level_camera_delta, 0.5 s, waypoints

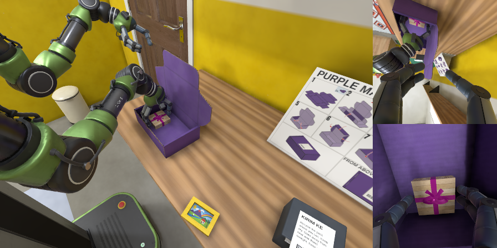R -139 523 558, 0 100 0, -81 0 -58, 86, tips 0 -52 145, 12 51 147, -12 51 147. L -181 270 717, 65 56 -52, 63 0 78, 40, tips 0 29 146, 12 -28 147, -12 -28 147. Base. Camera 1371, -2 71 70, 100 3 0

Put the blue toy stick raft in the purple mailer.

R503426493500505500501t500499500i500500500m500500500 L500500500500500500499t500500500i500500500m500500500 B500500500
